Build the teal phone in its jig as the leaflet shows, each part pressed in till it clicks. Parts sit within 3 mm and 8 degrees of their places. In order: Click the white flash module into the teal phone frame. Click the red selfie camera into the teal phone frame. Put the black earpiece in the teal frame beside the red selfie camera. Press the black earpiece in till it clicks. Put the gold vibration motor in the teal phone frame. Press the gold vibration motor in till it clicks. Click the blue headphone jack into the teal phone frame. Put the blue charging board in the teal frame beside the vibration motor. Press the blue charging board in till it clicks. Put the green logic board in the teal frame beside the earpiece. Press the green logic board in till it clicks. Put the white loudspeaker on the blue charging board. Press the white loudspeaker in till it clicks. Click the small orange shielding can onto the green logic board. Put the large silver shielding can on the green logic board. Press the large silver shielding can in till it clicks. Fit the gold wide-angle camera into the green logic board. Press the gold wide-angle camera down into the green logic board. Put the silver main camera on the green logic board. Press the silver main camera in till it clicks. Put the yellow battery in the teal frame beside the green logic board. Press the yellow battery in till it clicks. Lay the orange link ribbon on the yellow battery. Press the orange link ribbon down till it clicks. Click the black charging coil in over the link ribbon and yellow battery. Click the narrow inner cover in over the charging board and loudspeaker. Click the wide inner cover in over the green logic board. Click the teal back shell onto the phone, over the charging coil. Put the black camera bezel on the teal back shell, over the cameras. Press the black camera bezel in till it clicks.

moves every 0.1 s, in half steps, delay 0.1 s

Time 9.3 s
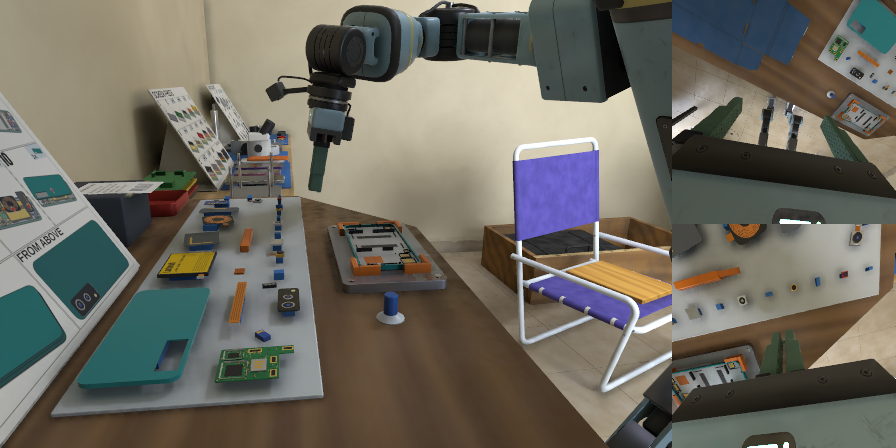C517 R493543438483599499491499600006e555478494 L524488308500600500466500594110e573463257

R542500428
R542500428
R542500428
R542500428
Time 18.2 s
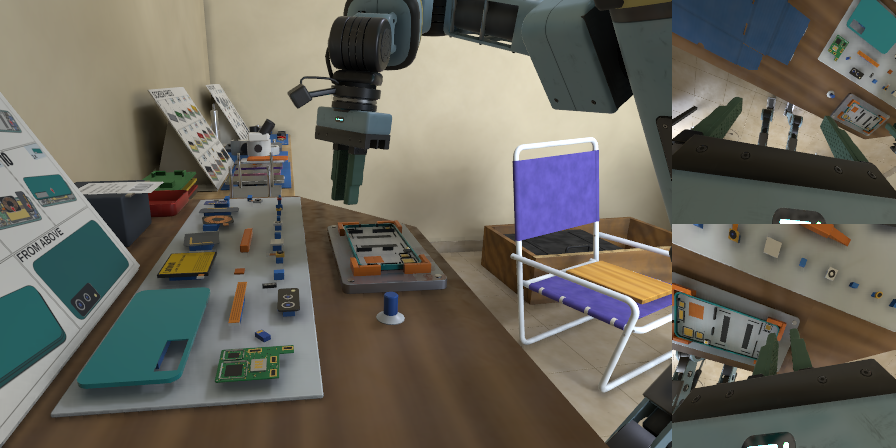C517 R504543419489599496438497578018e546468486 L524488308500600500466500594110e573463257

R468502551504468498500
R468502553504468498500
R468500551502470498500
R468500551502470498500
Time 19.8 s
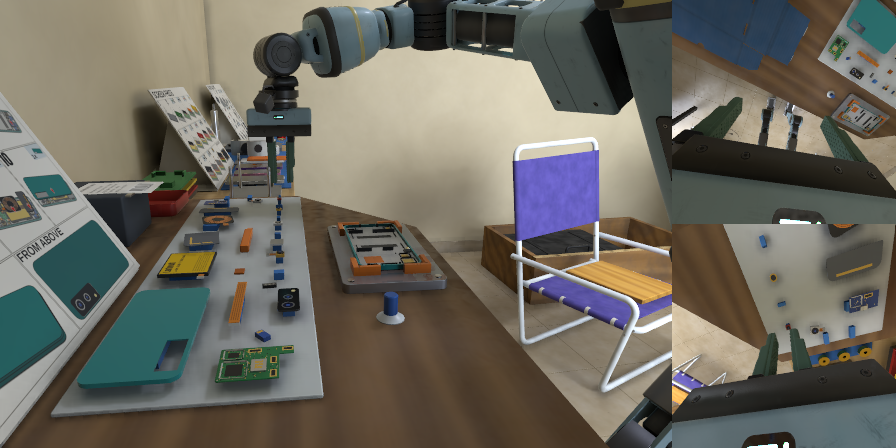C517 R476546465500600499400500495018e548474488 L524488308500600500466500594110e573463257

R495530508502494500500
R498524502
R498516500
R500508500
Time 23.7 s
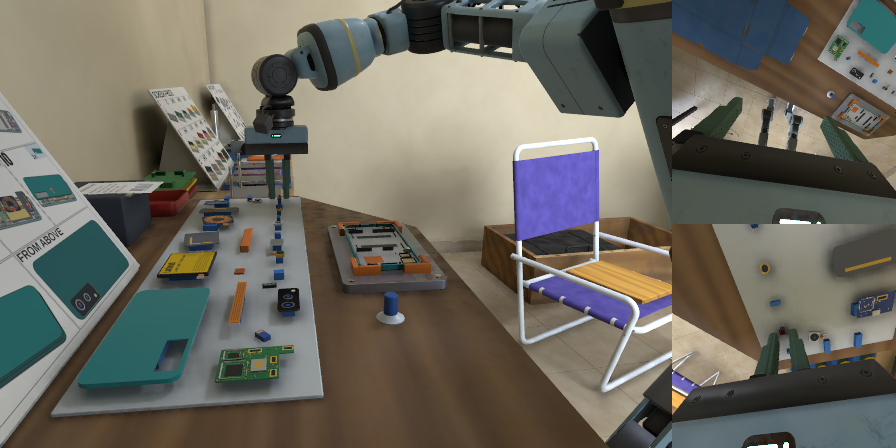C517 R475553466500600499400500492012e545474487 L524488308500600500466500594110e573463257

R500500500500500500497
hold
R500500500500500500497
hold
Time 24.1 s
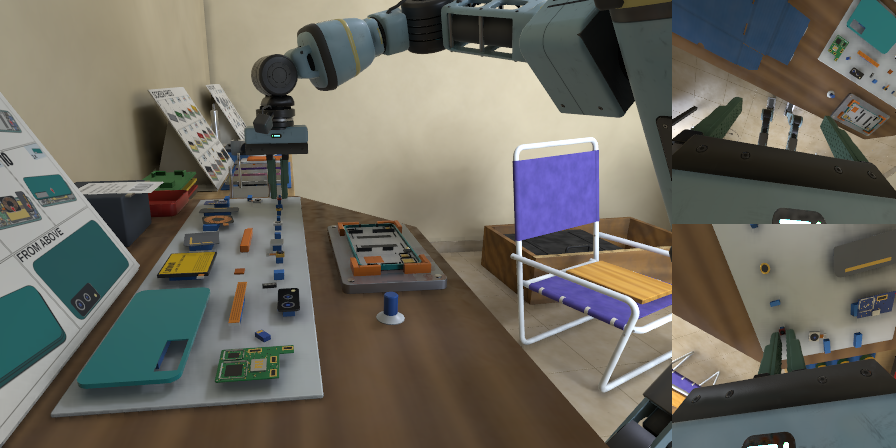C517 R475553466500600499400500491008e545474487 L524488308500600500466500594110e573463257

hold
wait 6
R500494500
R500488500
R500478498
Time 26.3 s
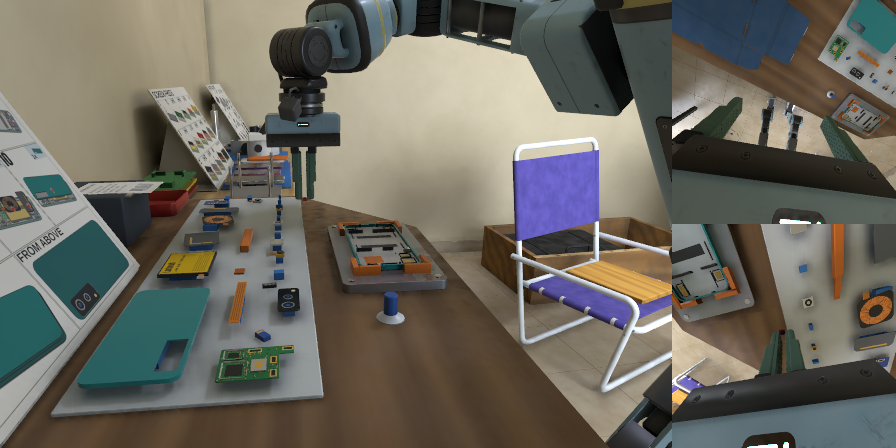C517 R489545432500600500400500491007e543468483 L524487308500600500466500594110e573463257

R532500427
R532500427
R532500427
R532500427
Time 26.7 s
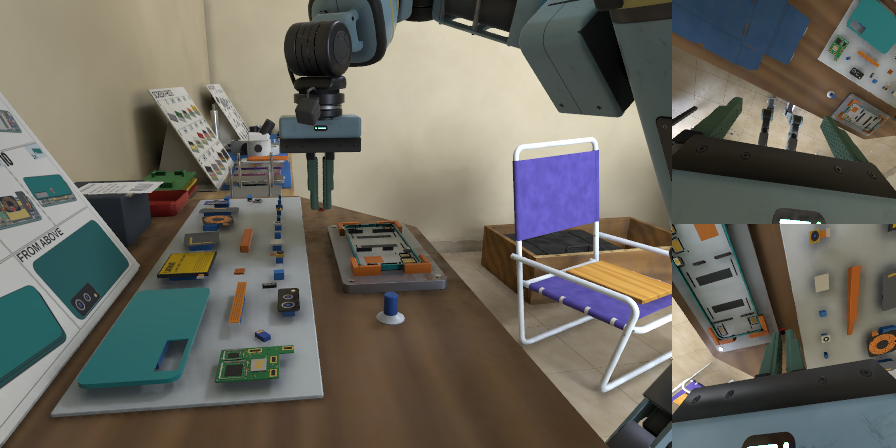C517 R495545417500600500400500491007e538462476 L524487308500600500466500594110e573463257

R530498427
R532498429
R532498427
R534500427
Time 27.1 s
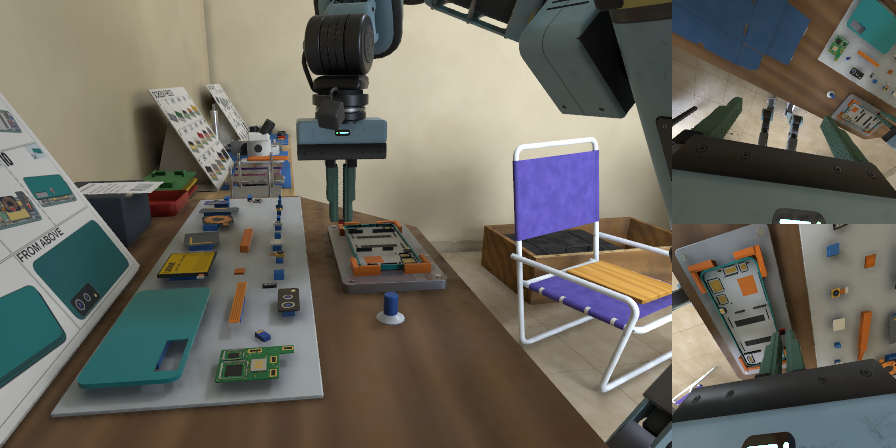C517 R502545401500600500400500491007e531456464 L524488308500600500466500594110e573463257

R532500429e475488444
R527504440e474506452
R522512450e475518466
R515520467e478528482
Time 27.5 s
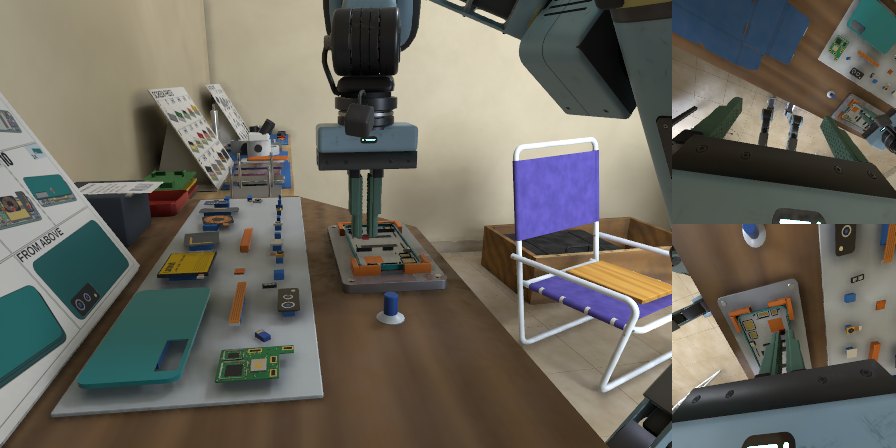C517 R510545385500600500400500491007e526453452 L524487308500600500466500594110e573463257

R508522481e483532493
R503518494e490524499
R500514498
hold
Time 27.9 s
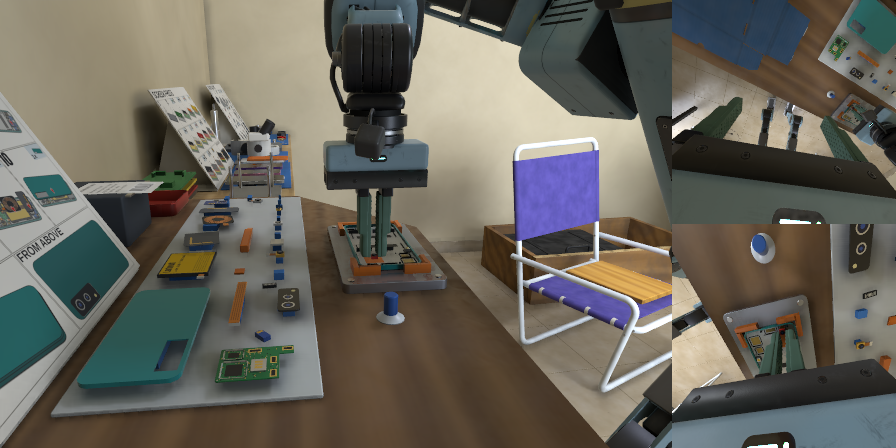C517 R512550381500600500400500491007e522459449 L524487308500600500466500594110e573463257

R500504500
hold
hold
hold
hold
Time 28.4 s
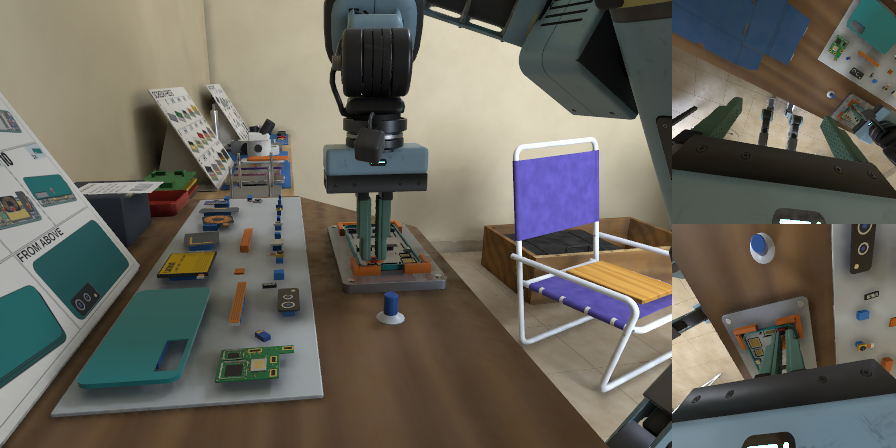C517 R512551381500600500400500491007e521460449 L524488308500600500466500594110e573463257

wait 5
R500502500
hold
R500504500
Re497516506
R500502500
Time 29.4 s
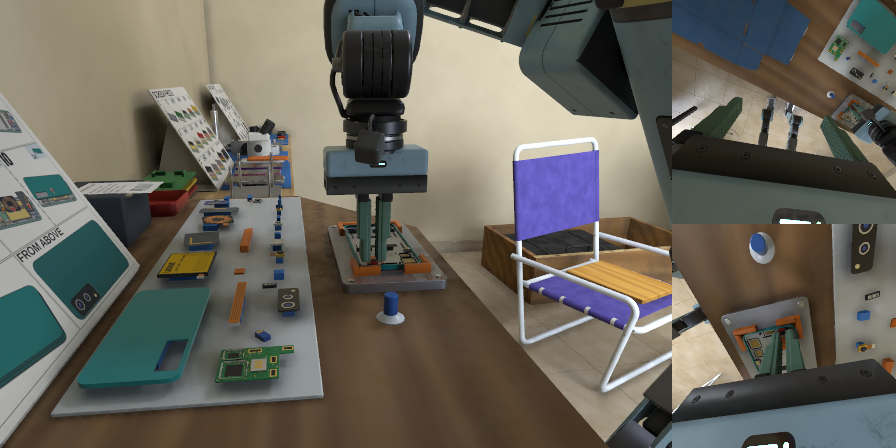C517 R512551381500600500400500491007e521460449 L524487308500600500466500594110e573463257

Re499512508
hold
hold
R500500500
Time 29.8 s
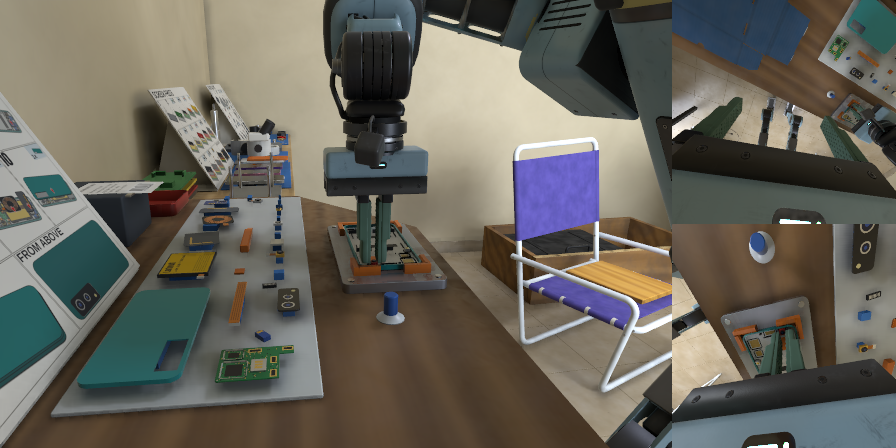C517 R512551381500600500400500491007e521463450 L524488308500600500466500594110e573463257

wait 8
R500502500
hold
R500502500
hold
R500502500
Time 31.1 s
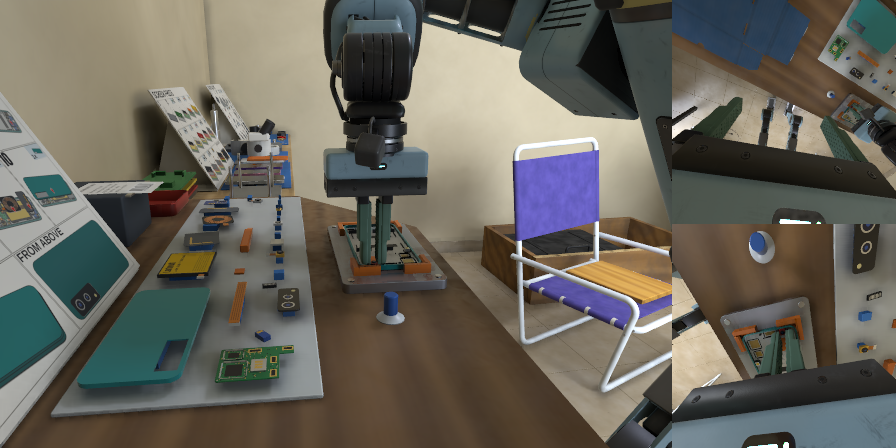C517 R512552381500600499400500491007e521463450 L524488308500600500466500594110e573463257

hold
hold
R500502500
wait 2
R500502500
R500502500
hold
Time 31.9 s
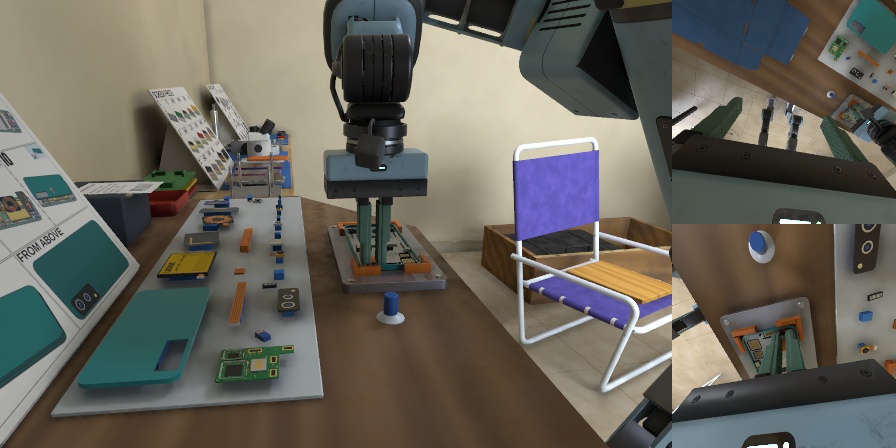C517 R512552381500600500400500491007e521463450 L524488308500600500466500594110e573463257

R500504500
hold
hold
R500506500
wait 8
R500504500
R500502500500500500506
hold
hold
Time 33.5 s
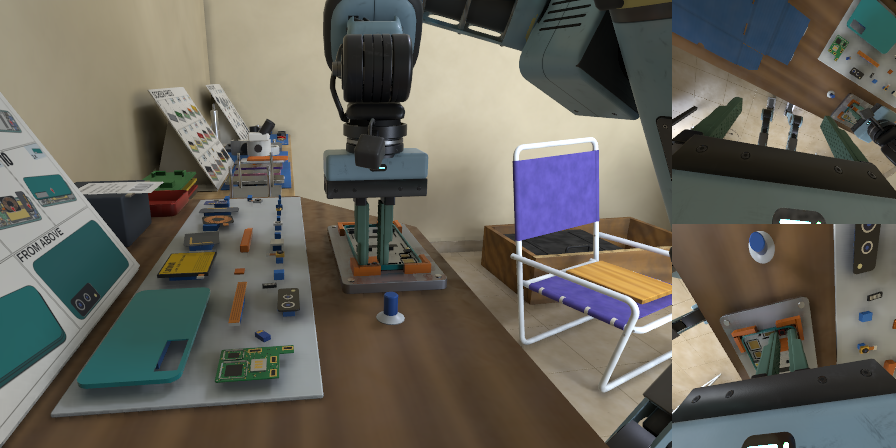C517 R512552381500600499400500491013e521463450 L524488308500600500466500594110e573463257

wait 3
R500496500
R500488500
R498478500
R498472498500504500500
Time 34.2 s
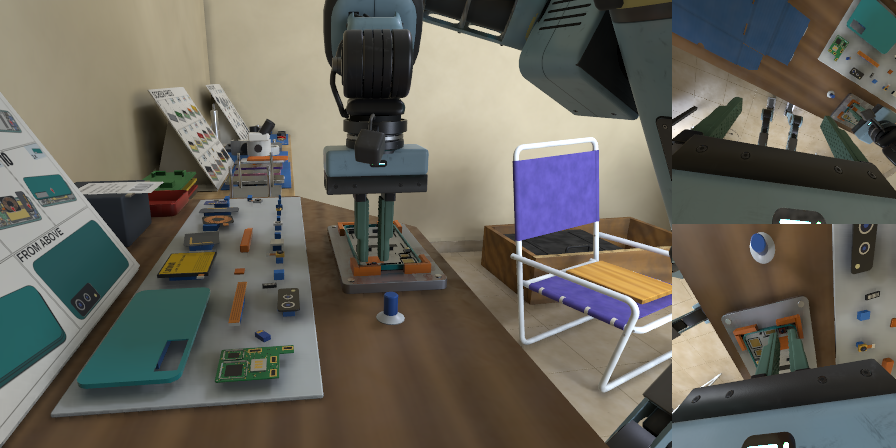C517 R512551381500600500400500491013e521462450 L524488308500600500466500594110e573463257

R494472497500510500500
R490478497500516500500
R486488495500524500500
R481496494500530500500
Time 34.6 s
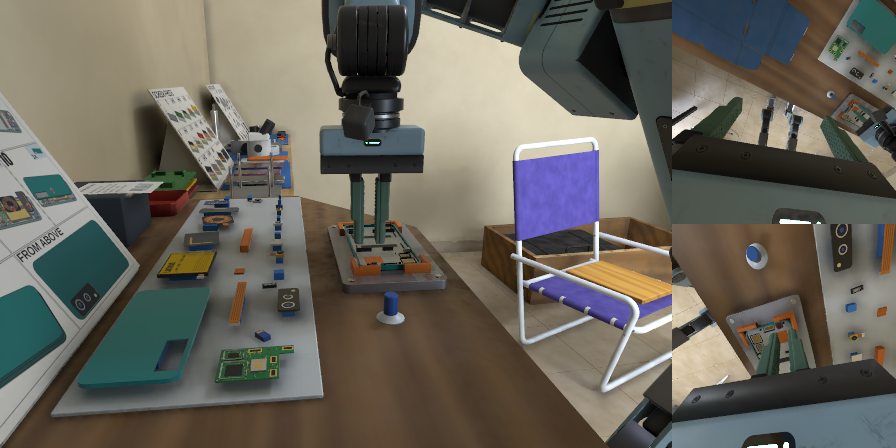C517 R510545380500600499400500501013e522460451 L524487308500600500466500594110e573463257

R481500494500532500500e495504492
R481502494500532500500
R484502495500532500500
R484500495500532500500
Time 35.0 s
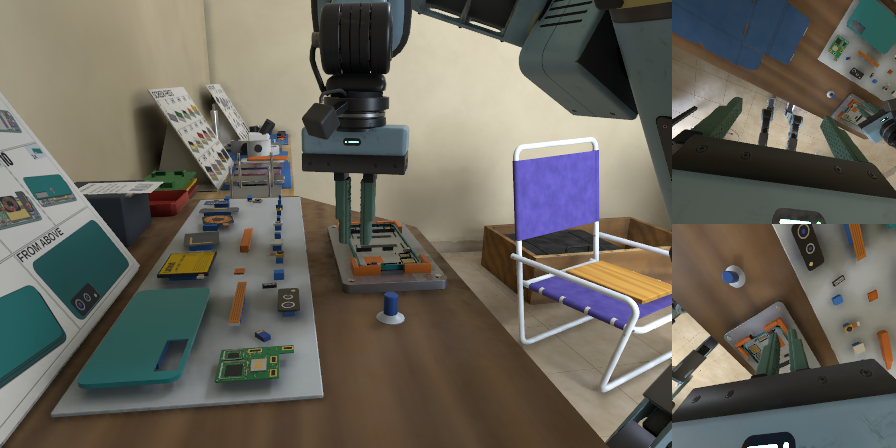C517 R506545379500600500403500525013e521460449 L524487308500600500466500594110e573463257

R481500494500530500500
R481500494500530500500e494512495
R481500494500532500500e492520499
R479500494500532500500e494514497
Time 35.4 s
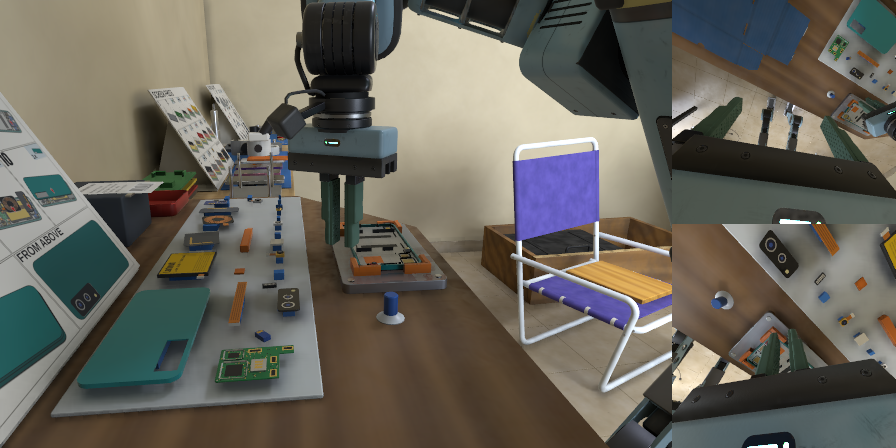C517 R502545378500600500412500547013e520461447 L524487308500600500466500594110e573463257

R481500494500532500500e495506492
R481502494500532500500
R481500494500530500500
R481500494500530500500e493512491
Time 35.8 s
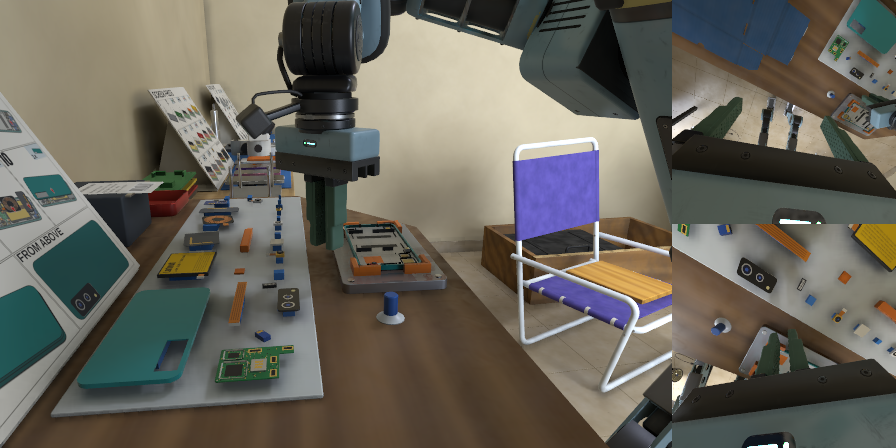C517 R497545376500600500426500568013e519462446 L524487308500600500466500594110e573463257

R481502494500532500500e492522497
R482502496500532500500e493514493
R481500494500532500500e497500490
R481500494500532500500e497500490
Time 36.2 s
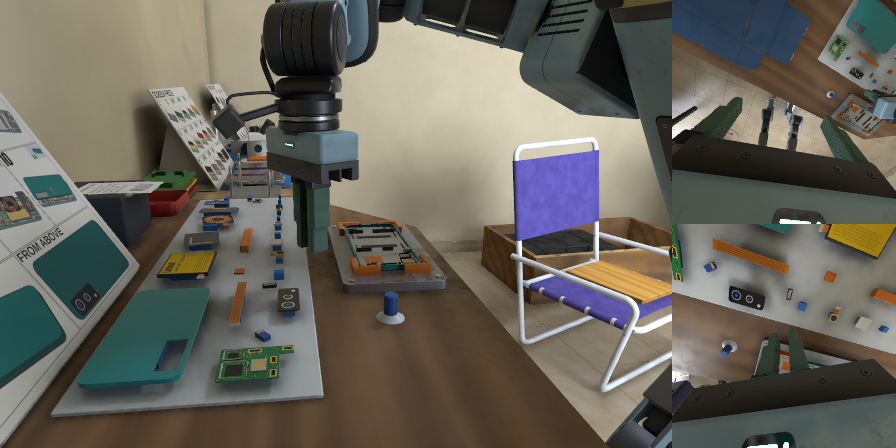C517 R494545375500600500442500582013e518465444 L524488308500600500466500594110e573463257

R481500494500530500500e497500490
R481500494500530502500e496510494
R481502494500530502500e494520499
R477504494500530500500e493518493
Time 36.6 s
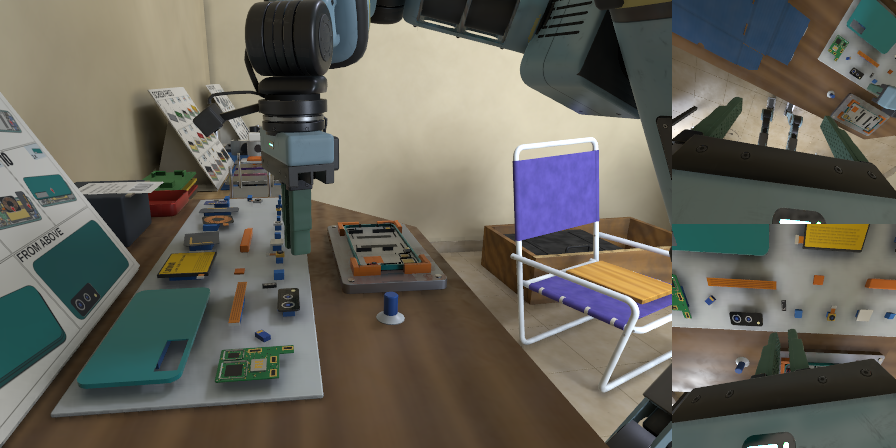C517 R489545373499600500466500594013e517466442 L524488308500600500466500594110e573463257

R474512496500522500500
R472520496500514500500
R476528496500508500500
R482530496
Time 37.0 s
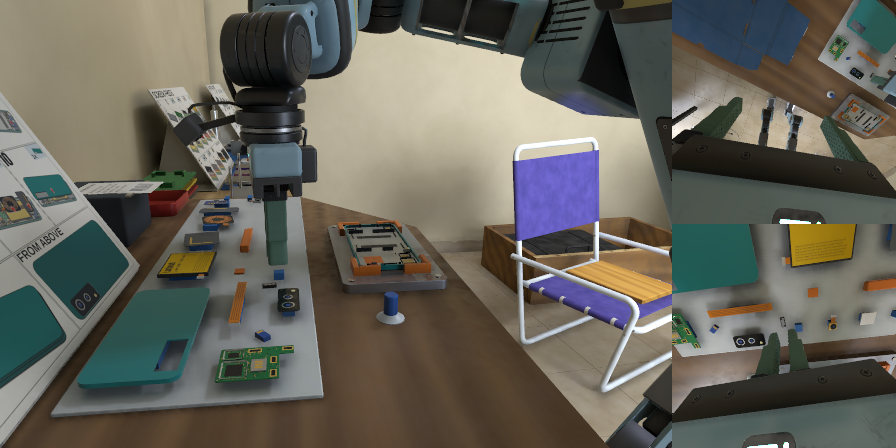C517 R483548372500600500481500598013e515469439 L524487308500600500466500594110e573463257

R490524499
R498516500
hold
hold
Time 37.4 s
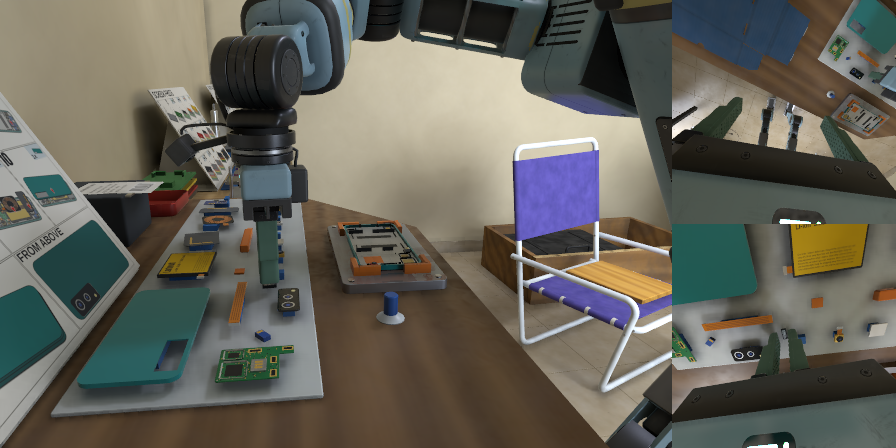C517 R482553372500600500481500598013e514472437 L524487308500600500466500594110e573463257

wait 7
R500502500
R498504500
R498506500
R500506500
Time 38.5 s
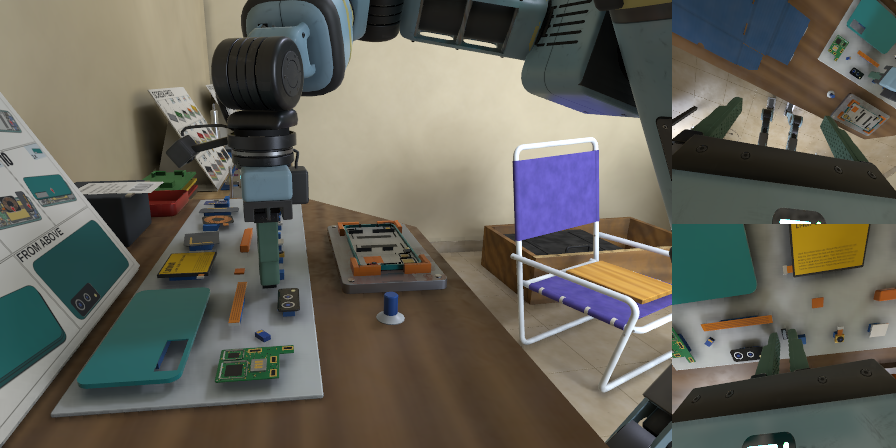C517 R482553372500600500481500598013e514472437 L524488308500600500466500594110e573463257

R502506500
R502506500
R500504500
hold
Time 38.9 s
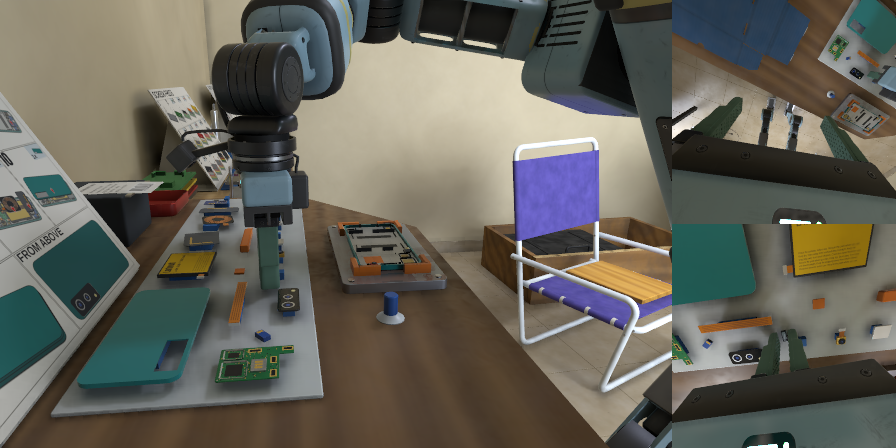C517 R482555372500600500481500598013e514473437 L524488308500600500466500594110e573463257

R500502500
hold
hold
hold
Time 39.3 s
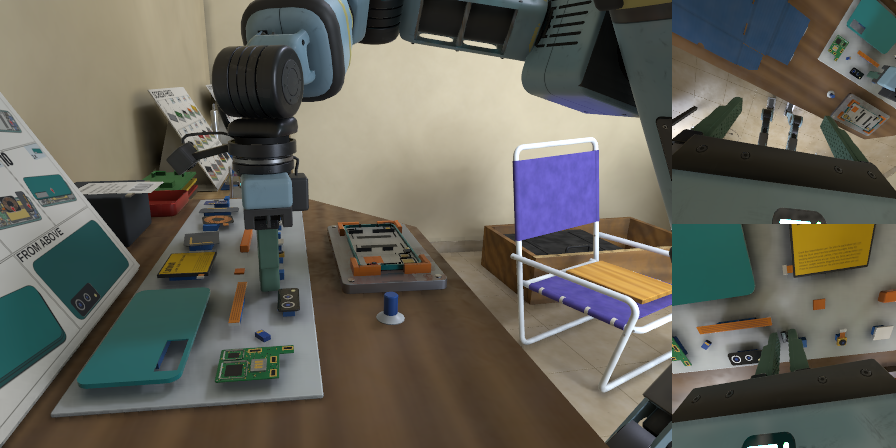C517 R482555372500600500481500598013e514473437 L524488308500600500466500594110e573463257

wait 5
R500500500500500500497
hold
hold
R500500500500500500497
hold
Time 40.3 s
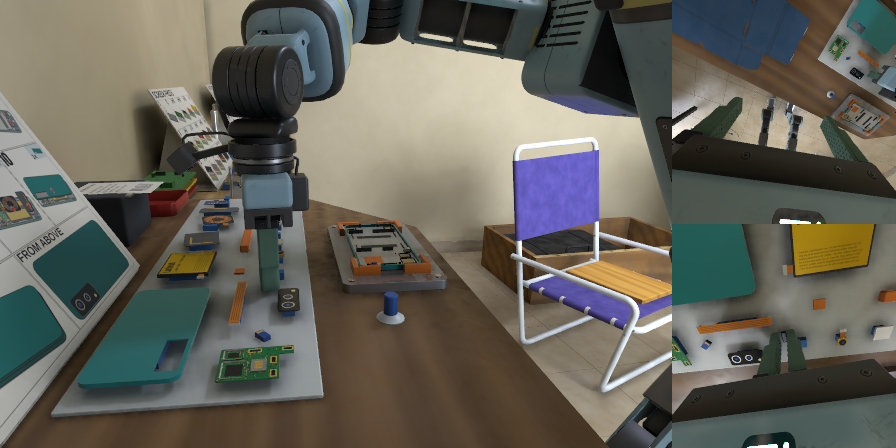C517 R482555372500600500481500598007e514473437 L524488308500600500466500594110e573463257

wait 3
R500494500
R500488500
R500478500
R504470502
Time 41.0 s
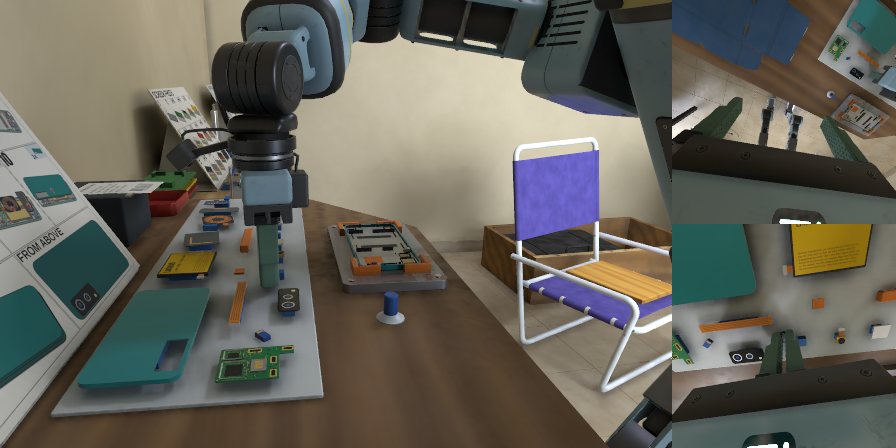C517 R482554372500600500481500598007e514472437 L524488308500600500466500594110e573463257

R516466505500502500500
R533468507500504500500
R551476510500504500500
R565484513500504498500
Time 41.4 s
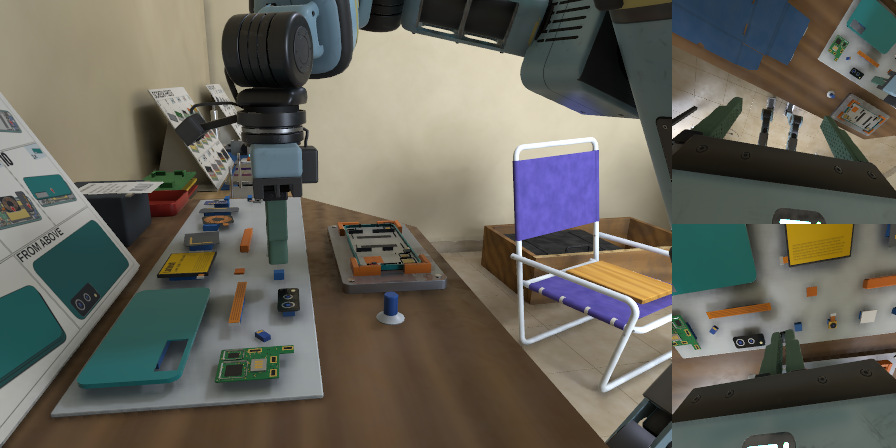C517 R485547373499600500483500599007e516468440 L524488308500600500466500594110e573463257

R571490514500506498500e513490535
R573494514500506500500e513492533
R573494514500506500500e512490527
R571496514500506498500
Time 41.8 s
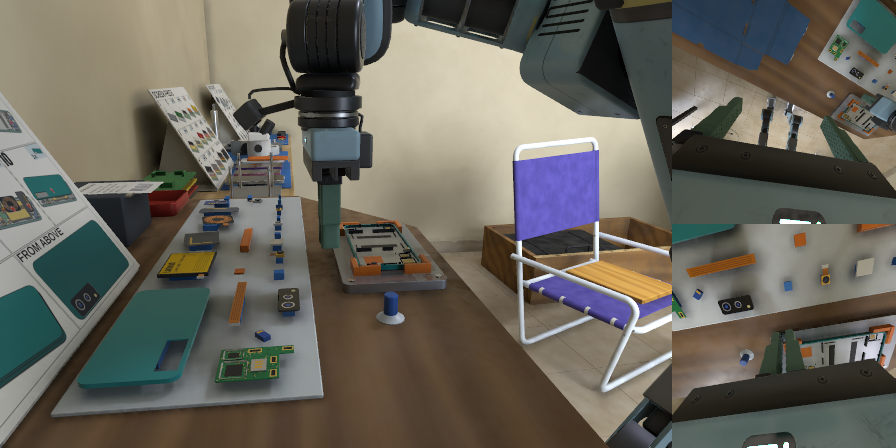C517 R501544376499600500487500599007e519465447 L524487308500600500466500594110e573463257

R559504511500504498500
R545514510500504500500
R529522506
R514526503
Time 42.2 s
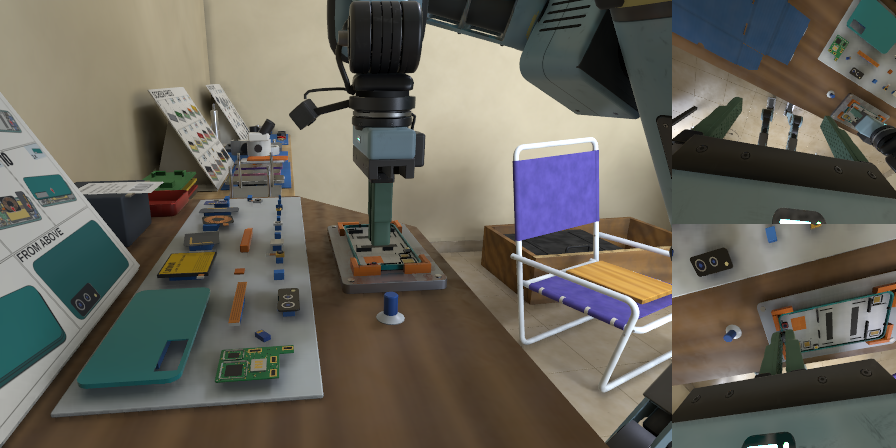C517 R514545379499600500490500600007e521464451 L524488308500600500466500594110e573463257

R504522502
R500514502
R500508500
hold
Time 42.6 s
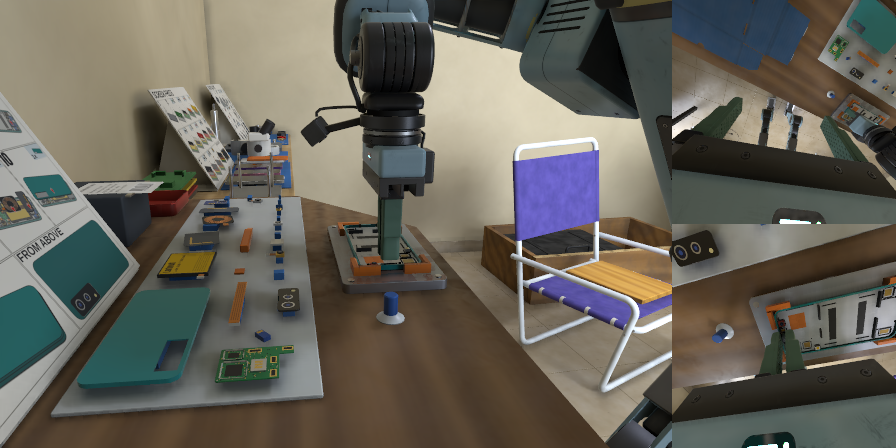C517 R516550379499600500491500600007e520465451 L524488308500600500466500594110e573463257

hold
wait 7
R500502500
hold
R502504502
